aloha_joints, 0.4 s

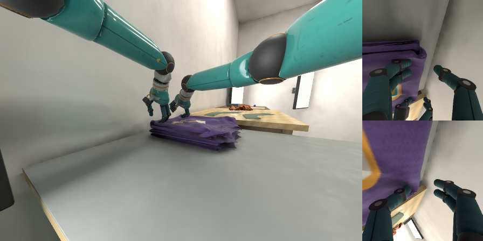R joints 104 35 -65 37 53 -40 -8, 875 -177 91, 80 3 -60, 41 71 58, 46, tips 0 -32 146, 12 31 147, -12 31 146. L joints 125 12 -100 35 -96 65 100, 741 -44 89, 54 11 -83, 57 68 46, 45, tips 0 32 146, 12 -30 147, -12 -31 146. Torso joints 387. Base. Head -14 10. Camera 186 -22 168, 96 -24 -17, -24 -97 0
[2.190, 0.214, -1.744, 0.612, -1.667, 1.133, 1.751, 0.36, 0.000, 0.032, 0.146, 0.012, -0.030, 0.147, -0.012, -0.031, 0.146, 1.816, 0.607, -1.140, 0.645, 0.928, -0.698, -0.145, 0.36, 0.000, -0.032, 0.146, 0.012, 0.031, 0.147, -0.012, 0.031, 0.146, 0.387, 0.000, 0.000, 0.000, -0.243, 0.174]

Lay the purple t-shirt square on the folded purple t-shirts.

[2.215, 0.226, -1.733, 0.622, -1.657, 1.157, 1.743, 0.36, 0.000, 0.032, 0.146, 0.012, -0.031, 0.147, -0.012, -0.031, 0.147, 1.833, 0.629, -1.131, 0.679, 0.931, -0.731, -0.144, 0.36, 0.000, -0.032, 0.146, 0.012, 0.031, 0.147, -0.012, 0.031, 0.146, 0.387, 0.000, 0.000, 0.000, -0.244, 0.174]
